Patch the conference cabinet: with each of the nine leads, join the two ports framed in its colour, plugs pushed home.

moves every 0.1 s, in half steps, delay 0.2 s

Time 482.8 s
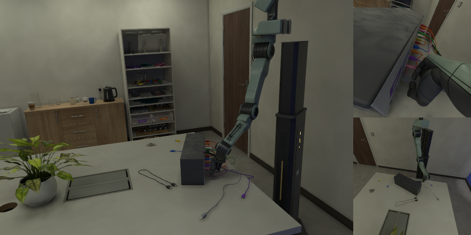C514 R542693639469595502523506597000t521546629i525568630m508554576r486551567e608600665

hold
R497500503
R502500501
R507500502
R511500501
R511500501
hold
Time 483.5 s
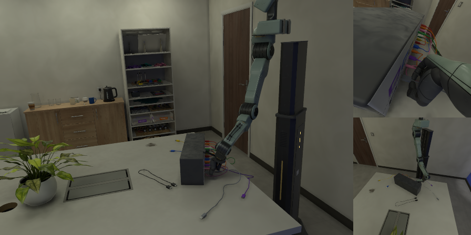C514 R542693640469595502523506597000t522548628i525565629m508554576r486551567e609600665

hold
hold
hold
R504500499t505525483i505478485m500500501r500500501
R501502498t502514491i502488493m500499506r500498505
R499500498500500494500t501499499i500501500m500499510r500497509
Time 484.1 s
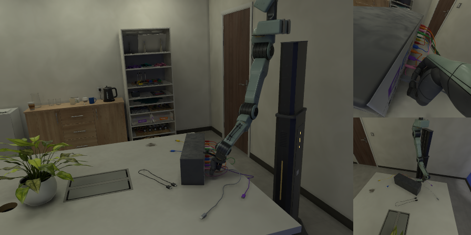C514 R543693640470595503524505597000t522548628i525565629m508554576r486551568e608600665

R499498498498500486500t500494500i498506501m499501509r500500508
R495496497499500482500t498493501i495506501m499500507r500499507
R498498501498502480500t499494501i497506501m500499505
R500498500499502482500t500498500i499502500
R501500502499502484500
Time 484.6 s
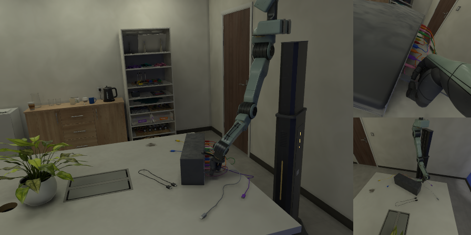C514 R543693639480598502524503597002t522542629i524571630m508553587r486549578e603597662

R500498500499502490500t500501500i500499500
Ri500499500
hold
hold
hold
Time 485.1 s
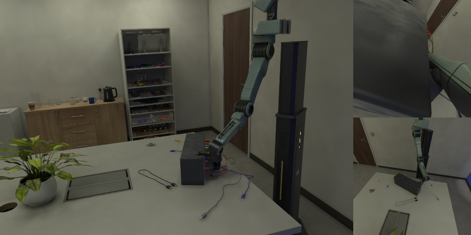C514 R544693639490599501526501596002t522541629i524572631m508552590r486548579e599595661

R501500502
R499500504t500501500i500498500
Rt500505500i501495500
hold
Rt500499500i501495500
Rt500499500i500499500
Rt501508495i501492495m500500498r500500499
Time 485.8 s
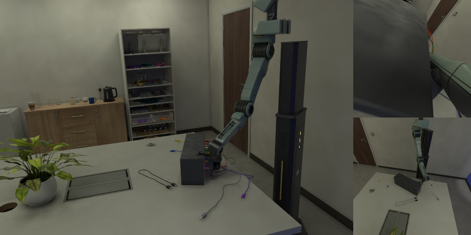C514 R543693640490599501526501596000t522544629i525568631m508552590r486548579e599595661

Rt502515492i502488492m500499496r500500496
Rt502514493i502488493
Rm500500496r500500496
R496498501m500500496r500500497
R494498500m500500496r500500497
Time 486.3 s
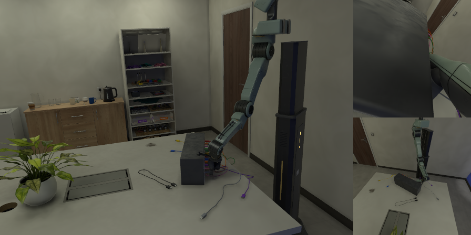C514 R544693640490599501526501596000t522546627i525565629m508551585r486548575e599595661

R492498500t503514493i503487493m500500496r500501497
R490498501t503516491i503485491m500500496r500501497
R490498501t504519489i504482489m500500496r500501497
Rt505521487i505479486m500501497r500501497
Rt506523485i505477484
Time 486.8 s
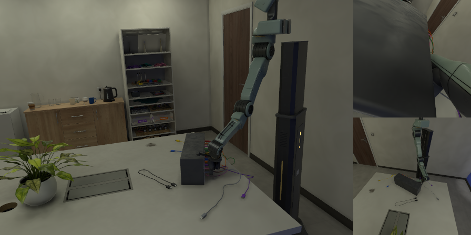C514 R543693640490599502526501596000t521548627i525566630m508552579r486549571e599594661

Rt506525483i506475482m500502499r500501498
Rm500502499r500502499
Rm500501499
R487496500
R484496501
R482496501
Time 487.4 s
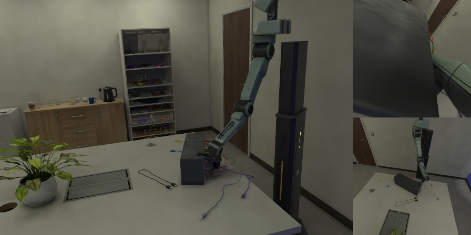C514 R543693640490599502527501596000t520549626i525565629m508554576r486552568e598594660

R479496500
R479496500
hold
hold
R479494498498502501500
R478494496498506499500
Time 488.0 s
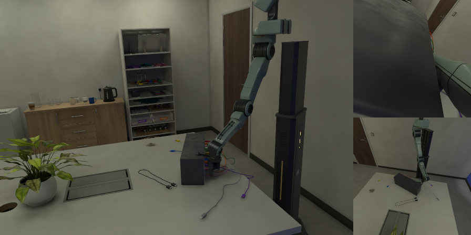C514 R543693640490599502527501596000t520549626i525565629m508554576r486552568e597593660

R476494497498506499500
R475492495498506501500
R474492495496504501500
hold
R474492497
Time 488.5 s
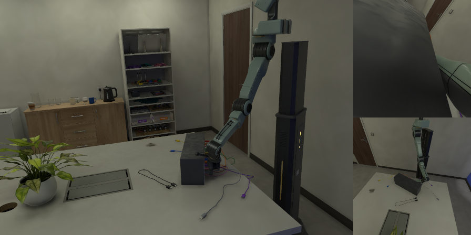C514 R542693640490599502533501594000t519550625i525566630m508554576r486552568e595591658

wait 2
R474492495
R473492493
R473490493
R472488496
R472488498
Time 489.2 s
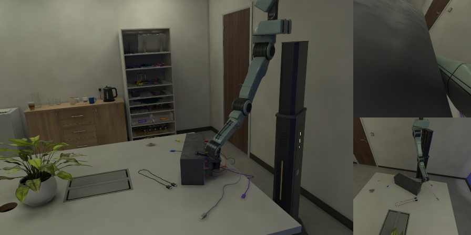C514 R542693640489599502534502594000t519551625i525566630m508554576r486552568e595591658

R473490500t508523485i506473481
R475492501
R479494500
R481496499
hold
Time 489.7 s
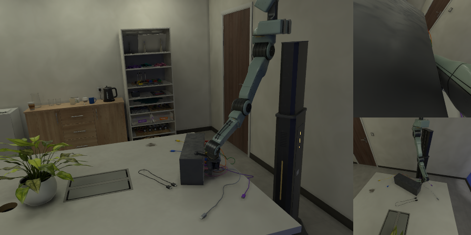C514 R541693640489599502534502594000t519550626i525566631m508554576r486552568e594591658

R482494497
hold
R484492496
R485490500
hold
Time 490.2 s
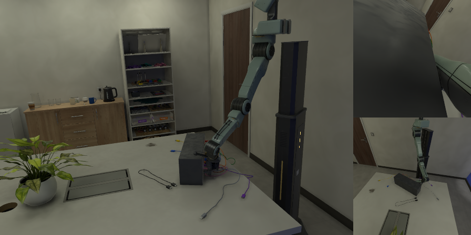C514 R541693640489599502533502594000t520551626i525566631m508554576r486552568e593590657

Rt507524484i506473479
hold
hold
hold
R496496501
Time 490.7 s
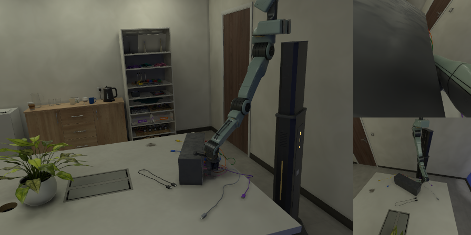C514 R540693640490599502533502594000t520551626i525565631m508554576r486552568e593590657

R501500502t507523485
R501498502t505516490i504481485m500499503r500499502
R498492501t503502498i501498496m500499507r500497507
Rt502492502i499509501m500497510r500498508
Rt502490502i498511501m500499509r500499507
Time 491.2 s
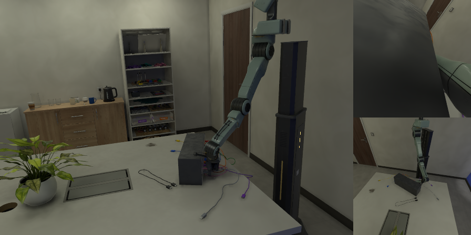C514 R541694640490599501533502594000t521550626i526562629m508553581r486550572e593590658

Rt502490502i498510501m500500507r500499506
Rt501493502
Rt501498501i500501500
Rt499501500i500498500
R502498501
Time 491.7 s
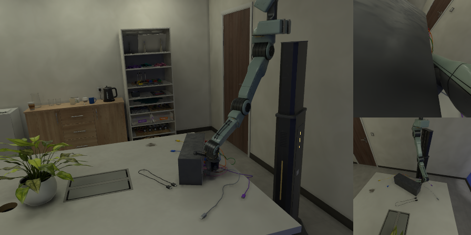C514 R540693640490599501533502594004t523539629i524573631m508552590r486548580e594590658

R504494501502500499500t499502499
R504496501t500501500
hold
hold
hold
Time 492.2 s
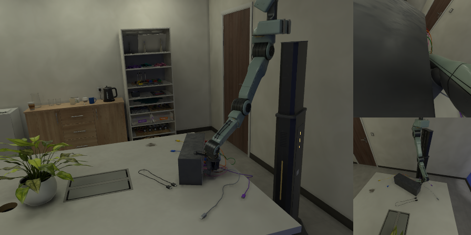C514 R541693640490599502533502594001t522541629i524571631m508552590r486548580e595591658

hold
R498498501
R496496499t500501500i500498500
Rt500505500i500495500
hold
Rt500504500i500495500
Rt502508495i502491495m500500498r500500499
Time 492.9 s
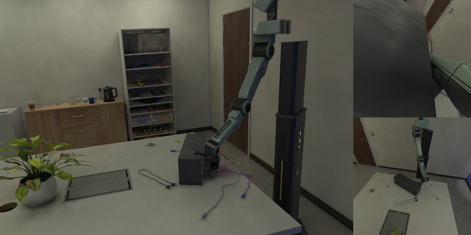C514 R540692640490599502533502594000t522543629i524569631m508552590r486548580e594591658

Rt504518489i504482489m500500496r500500496
Rt505526483i506476482
Rt504523486i505478485m500500496r500500496
Rm500500496r500500497
R494498500t505525484i505476483m500500496r500500497
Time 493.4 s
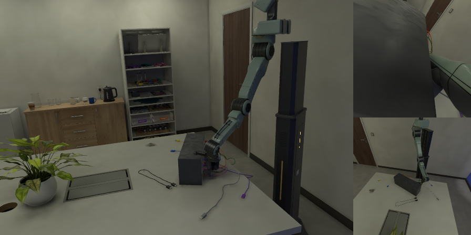C514 R541692640490599502533501595000t522547627i525565630m508552586r487548576e594591658

R489496499500502500500t506526482i506475481m500500496r500501497
R485496498498504501500m500500496r500501497
R480494497m500500496r500501497
R479494498500502500500
R477494499500502500500t507525483m500501498r500501497
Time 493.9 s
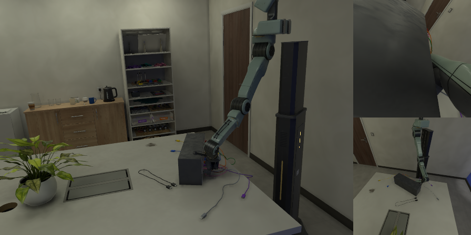C514 R540692640490599502535502594000t520548627i525565630m508552579r486549571e592589657

R476492497
R478492496498500501500
R479492498t508525483m500501499r500501499
hold
hold
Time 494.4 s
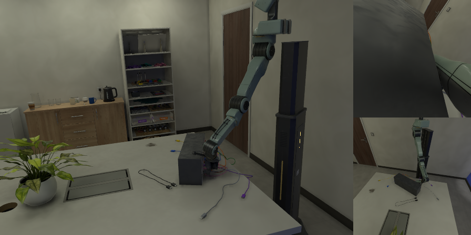C514 R539692640490599502536501593000t519549627i525566630m508553577r486551568e590587655

R489496497
R498498499i506474481
R498498501t506517489i504481487m500499503r500499503
R500496500t504507497i502492496m500499507r500499506
R504488499t503494501i499504500m500497510r500500509
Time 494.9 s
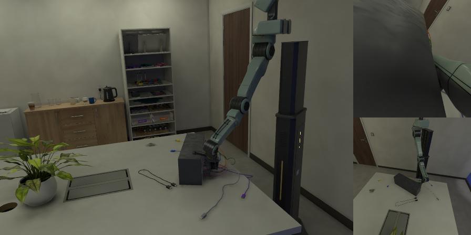C514 R540692640489599502536502593000t519549627i525565630m508554576r486551567e592589657

R509476495t502490501i498510500m499500511r500499507
R513460488498496499500t502485501i498514499r500499506
R516450485498492499500t501486501i498513500m500500503r500498504
R506440471496486501500t500493500i499506500m500500501
R492432452492478502500
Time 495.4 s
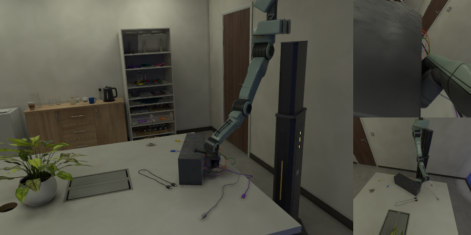C514 R542684637490599500533503594014t523533629i523579630m508552590r487549579e600595662

R480426441490472503500t500501500
R475424437490470503500t500501500
R476424434490470503500
R478424432491468505500
R478426433491468505500
